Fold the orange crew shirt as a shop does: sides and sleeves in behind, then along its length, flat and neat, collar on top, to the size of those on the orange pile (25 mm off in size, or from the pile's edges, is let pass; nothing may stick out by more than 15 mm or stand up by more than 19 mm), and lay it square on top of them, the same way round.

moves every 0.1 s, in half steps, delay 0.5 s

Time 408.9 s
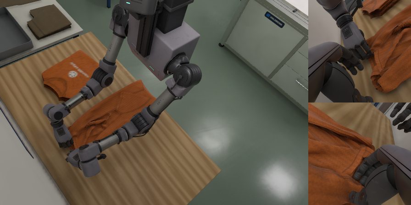C557 R428839388500600500558500418020t515527624i522563625m505561625r488561622l469562609e470771456 L453814353496600504573505431054t515488624i524418625m505418625r486418621l464417609e525771390

Rt500507500i499494500m500494500r500495500l501496500
Rt500508499i499494499m500494499r500495500l501496500
Rt500504499i499493498m500494499r500496500l501495500
Rt501515496i499492498m500496498
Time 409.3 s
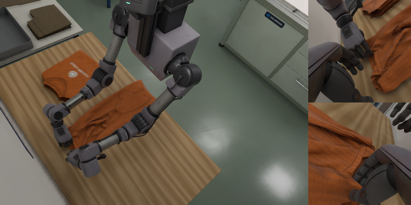C557 R428839388500600500558500418010t515531625i521557626m505555625r489555622l470557609e470771456 L453814353496600504573505431054t515488624i524418625m505418625r486418621l464417609e525771390

Rt502525491i499488495m500493496
Rt504534486i499484493m500491495
hold
hold
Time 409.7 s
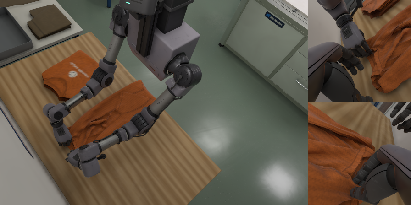C557 R428839388500600500558500418004t515533626i521552626m505551626r489550622l471552609e470771456 L453814353496600504573505431054t515488624i524418625m505418625r486418621l464417609e525771390

Rt504533486
Ri499483493
Rm500489494
hold
hold
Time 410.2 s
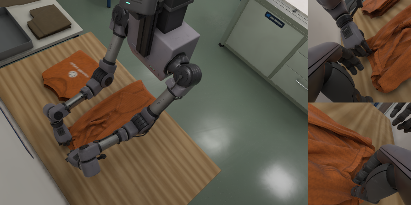C557 R428839388500600500558500418001t515535625i521551626m505551627r489547622l472549609e470771456 L453814353496600504573505431054t515488624i524418625m505418625r486418621l464417609e525771390

Rt504533485
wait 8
R500494502
R498486504
R496482506
R494480506
R492480510
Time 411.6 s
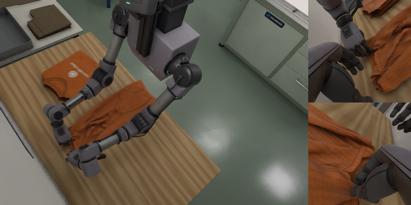C557 R428839388500600500558500418000t515535625i521550625m505551627r489547622l472549609e470771456 L453814353496600504573505431054t515488624i524418625m505418625r486418621l464417609e525771390

R492482516
R488480522
R486478524
R488480522
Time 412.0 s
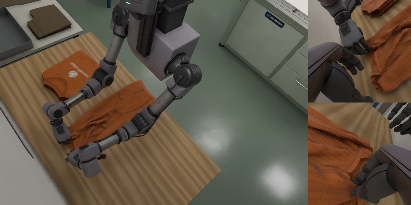C557 R427836389500600500558500418000t515535625i521550625m505551626r489547622l472549609e470771457 L454814353496600504573505431054t515488624i524418625m505418625r486418621l464417609e525771390

R490484518
R494492510
hold
R500500500
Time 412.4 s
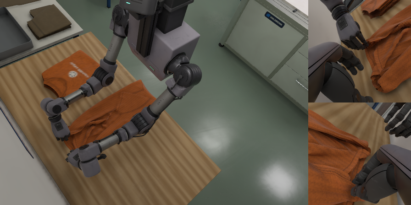C557 R425831393500600500558500418000t515535625i521550625m505551626r489547622l472549609e471773459 L454814353496600504573505431054t515488624i524418625m505418625r486418621l464417609e525771390

hold
hold
R494498510
R488496520
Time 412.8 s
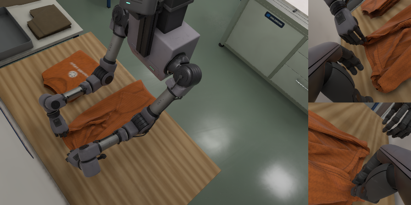C557 R423828396500600500558500418000t515535625i521550625m505551626r489547622l472549609e470774462 L454814353496600504573505431054t515488624i524418625m505418625r486418621l464417609e525771390

R482494528
R480494532
R478492534
R478492538
R476492538
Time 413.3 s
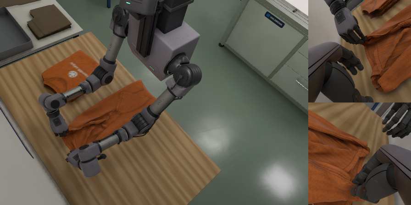C557 R422828398500600500558500418000t515535625i521550625m505551626r489547622l472549609e469774463 L454814353496600504573505431054t515488624i524418625m505418625r486418621l464417609e525771390

R476494538
R478494536
R480494534
R482494528
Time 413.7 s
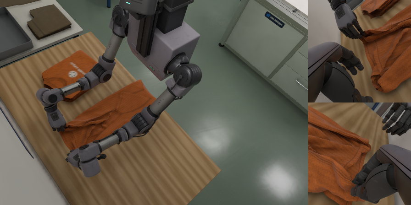C557 R417826406500600500558500418000t515535625i521550625m505551626r489547622l472549609e466776469 L454814353496600504573505431054t515488624i524418625m505418625r486418621l464417609e525771390

R486494522
R492498512
hold
hold
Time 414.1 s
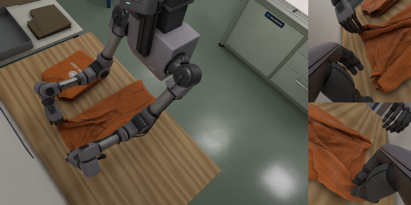C557 R413825414500600500558500418000t515535625i521550625m505551626r489547622l472549609e462777476 L454814353496600504573505431054t515488624i524418625m505418625r486418621l464417609e525771390

hold
hold
R500502502 L502504504t500502500i500499500m500499500r500499500l500499500
R498504502 L506508508t500505500i500495500m500495500r500496500l499496500
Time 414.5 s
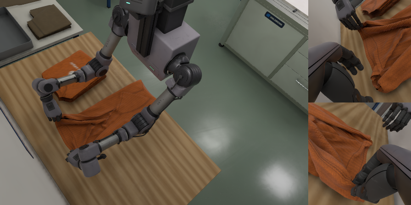C557 R411824417500600500558500418000t515535625i521550625m505551626r489547622l472549609e461777478 L454814353496600504573505431054t515488624i524418625m505418625r486418621l464417609e525771390

R498506504 L508512512500502500500t500508500i501492500m500492500r499492500l499496501
R498508504 L506512512498502498500t500510500i501490500m500489500r499490500l499495500
R498508504 L506512512498502498500t500511500i501489500m500489500r499489500l499494499
R496508506 L508514514t500512500i501489500m500489500r499490500l498490496
R496510506 L510516516500502498500t500511499i501491500m500489500r499491500
R496510506 L510518518498502498500t500509499i501494500m500490500r499493500l498493497
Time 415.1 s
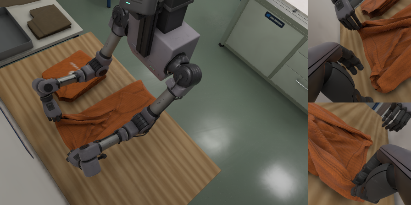C557 R410825417500600500558500418000t515535625i521550625m505551626r489547622l472549609e460777479 L454815354496600504572505431060t515491624i524415625m505416625r486415621l464415609e526772392

R496510504 L510518518t500506499i501495499r499494500l498493496
R496510506 L510516518498502500500r500495500
R496510504 L512516516498502498500
R496510506 L510518516500502498500
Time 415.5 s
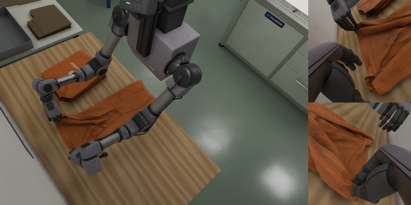C557 R410826418500600500558500418000t515535625i521550625m505551626r489547622l472549609e460777479 L456818356497600503572504430085t515503624i525403626m505403625r485403622l463408608e526773394

R498510506 L510516516500502498500
R498510504 L510516514
R498508504 L508514514498502500500
R496506504 L506512512498502500500
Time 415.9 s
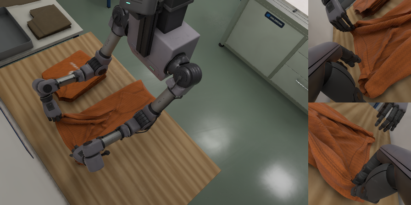C557 R409828419500600500558500418000t515535625i521550625m505551626r489547622l472549609e459777480 L458821360498600501571502429096t515512623i526395625m505394625r484395622l461401605e528775398

R496506504 L506510512
R498506502 L506510508
L504514504
L502520502500502498500
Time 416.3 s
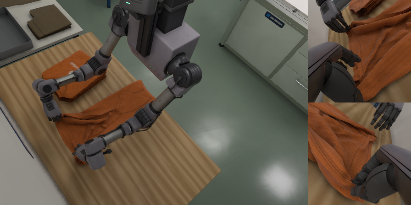C557 R408831420500600500558500418000t515535625i521550625m505551626r489547622l472549609e459777480 L461825364500600501570501428096t515512623i526395624m505394625r484393622l461401605e529776401

L500524502
L500526500
L500528500
L500528500
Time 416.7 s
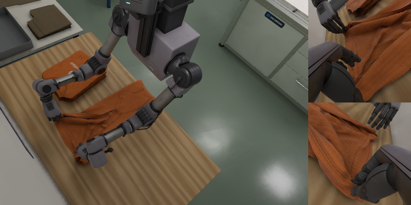C557 R408832421500600500558500418000t515535625i521550625m505551626r489547622l472549609e458777481 L462828366499600500569501428096t515512623i526395624m505394625r484393622l461401605e531777404

L500524500
L502520498
L508512494
L512504490
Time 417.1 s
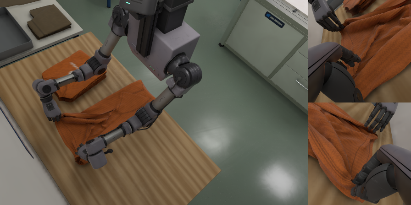C557 R408832421500600500558500418000t515535625i521550625m505551626r489547622l472549609e458777481 L462833366500600500568500427096t515512623i526395624m505394625r484393622l461401605e531777403

L514500486
L514500486
L510502492
L504506496
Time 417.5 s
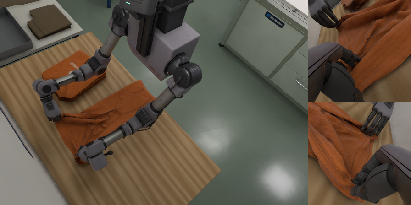C557 R408832421500600500558500418000t515535625i521550625m505551626r489547622l472549609e458777481 L463838366500600500568500427096t515512623i526395624m505394625r484393622l461401605e531777402

L502506498
L502504498
hold
hold
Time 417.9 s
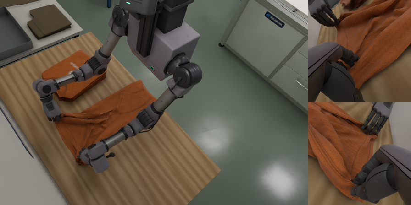C557 R408832421500600500558500418000t515535625i521550625m505551626r489547622l472549609e458777481 L465838363500600500568500427096t515512623i526395624m505394625r484393622l461401605e533778400

hold
hold
L510502494
L520502490
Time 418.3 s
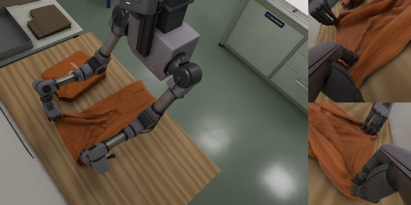C557 R408832421500600500558500418000t515535625i521550625m505551626r489547622l472549609e458777481 L466839363500600500568500427096t515512623i526394624m505393625r484393622l461401605e533778400

L526500486
L526500486m500501500
L524500486
L522500486
L524502486m500501500
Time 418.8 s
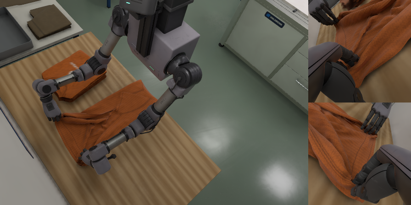C557 R408832421500600500558500418000t515535625i521550625m505551626r489547622l472549609e458777481 L468840362500600500569500427096t515512623i526394624m505393625r484393622l461401605e535778399

L524502488
L524500488
L524500486
L524500488
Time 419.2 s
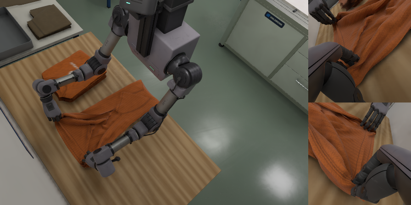C557 R408832421500600500558500418000t515535625i521550625m505551626r489547622l472549609e458777481 L473839359500600500568500427096t515512623i526394624m505393625r484393622l461401605e539779397

L524500492
L524502494
L524502494
L524500494m500502500
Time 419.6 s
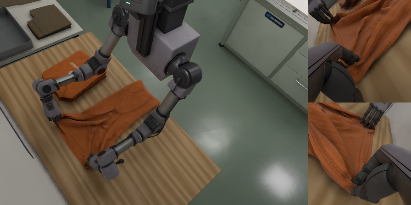C557 R408832421500600500558500418000t515535625i521550625m505551626r489547622l472549609e458777481 L478840356500600500569500427096t515512623i526394624m505393625r484393622l461401605e544780395

L524500494
L524502494
L524500494
L526500494m500501501
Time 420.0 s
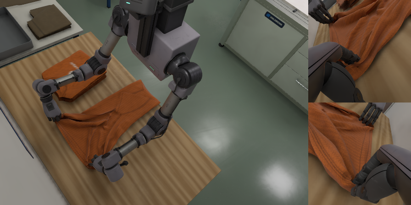C557 R408832421500600500558500418000t515535625i521550625m505551626r489547622l472549609e458777481 L483840354500600500568500427096t515512623i526394624m505393625r484393622l461401605e548781395

L524502494
L514502496
L504500498
hold
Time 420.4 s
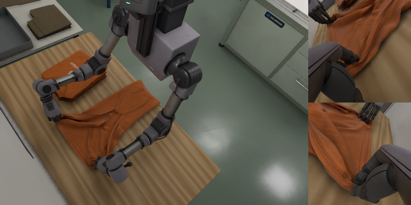C557 R408832421500600500558500418000t515535625i521550625m505551626r489547622l472549609e458777481 L488839353500600500568500427096t515512623i526394624m505394625r484393622l461401605e553782394

hold
hold
hold
hold
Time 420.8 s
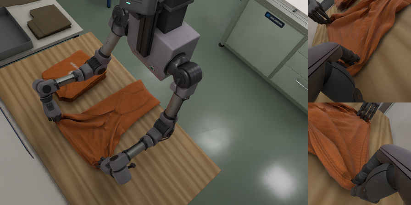C557 R408832421500600500558500418000t515535625i521550625m505551626r489547622l472549609e458777481 L492839352500600500568500427096t515512623i526394624m505393625r484393622l461401605e556782393

L500492502t500494502i500502501m500503500r500502500l501503501
L498482502t500490502i499505502m500506500r501506500l501506503
L498478502t500487501i499508501m500508500r501509500l502507503
L496476504t500488500i499510501m500509500r501510500l501505502
L496478504t500491500i499508500m500510500r501510500l501504501
L496480502t500496500m500511500r501510500l501504501
L492482496500498500500t500495500i500505499m500510500r500505500l501505500
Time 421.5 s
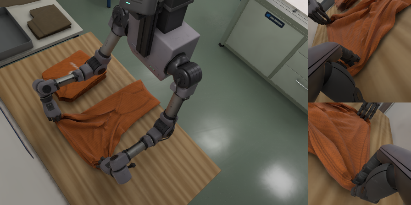C557 R408832421500600500558500418000t515535625i521550625m505551626r489547622l472549609e458777481 L492838353500600500569500427096t515508624i526396625m505396625r484396622l462406607e556782393

L488484492t500496500i499507499m500505500r500505500
L484484488500498500500t500500499i500503500m500500499r500504500l500501500
L482484484500498500500t500493500m500503500r501506500l500501500
L480482482500498500500t500501500i500501500m500502500r500501500l500500501
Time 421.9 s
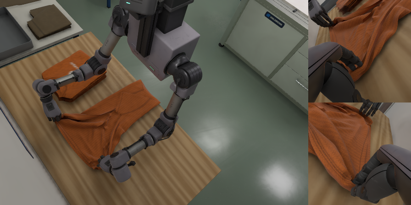C557 R408832421500600500558500418000t515535625i521550625m505551626r489547622l472549609e458777481 L491833353500600500568500427072t515495625i525408626m505409625r485409622l463412609e556782394

L478480482500498500500t500497500i500501499m500501500r500501500l500500501
L478482482500496500500t501488499i500507500m500503500l500499500
L476482482t500501500i500499500m500501500
L478482482500498500500t500501500i500501500l500500499
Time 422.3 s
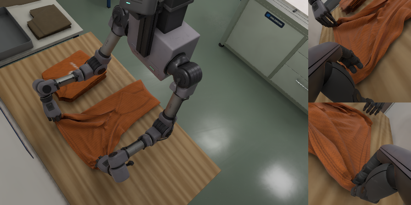C557 R408832421500600500558500418000t515535625i521550625m505551626r489547622l472549609e458777481 L488829351500600500570500428064t515492624i524412626m505413625r486415622l464415609e553781392

L480480484500498500500t499507500m500499500
L484484486500498500500t500503500
L486488490500498500500m500499500
L492494494
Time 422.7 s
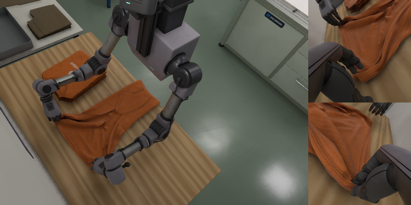C557 R408832421500600500558500418000t515535625i521550625m505551626r489547622l472549609e458777481 L483825347500600500571500430052t516484624i524416626m505417625r486415622l464415610e549779388

hold
hold
L496508510500498500500
L492516518500496500500
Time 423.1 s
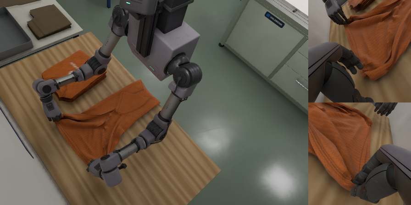C557 R408832421500600500558500418000t515535625i521550625m505551626r489547622l472549609e458777481 L479822344500600500572500431059t515490624i524416625m505416625r486415622l464415609e545777385

L488522524500494500500
L486524524500494502500
L484526526500494500500
L486526526498492500500
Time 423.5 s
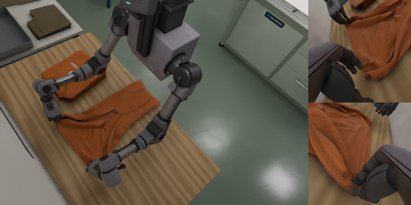C557 R408832421500600500558500418000t515535625i521550625m505551626r489547622l472549609e458777481 L478822344500600500573500431060t515491624i524416625m505416625r486415622l464415609e544777386

L486522524
L490518520500496500500
L494518510
L498518504
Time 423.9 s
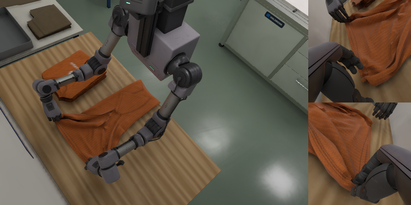C557 R408832421500600500558500418000t515535625i521549625m505551626r489547622l472549609e458777481 L476827349500600501576500435060t515491624i524416625m505416625r486415622l464415609e543779391

L502518500
L502520498
L502520498
L500516498
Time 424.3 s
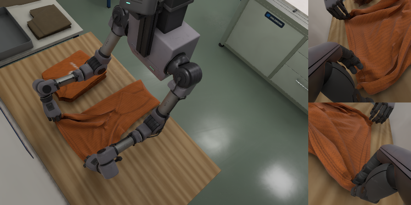C557 R408832421500600500558500418000t515535625i521549625m505551626r489547622l472549609e458777481 L473832353500600500578500437060t515491624i524416625m505416625r486415622l464415609e542780396

L506510494
L516506490
L520504486
L518504486
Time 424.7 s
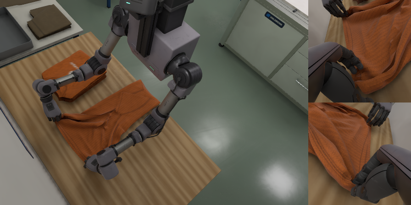C557 R408832421500600500558500418000t515535625i521549625m505551626r489547622l472549609e458777481 L474836353500600500578500437060t515491624i524416625m505416625r486415622l464415609e542780395

L514506490
L510506494
L508506496
L508506496
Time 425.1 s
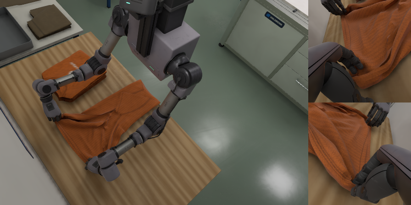C557 R408832421500600500558500418000t515535625i521549625m505551626r489547622l472549609e458777481 L476838351500600500578500437060t515491624i524416625m505416625r486415622l464415609e544780394

R502502498 L512504496
R504502496 L516502496
R506502496 L518502496
R504502496 L518502496m500502500
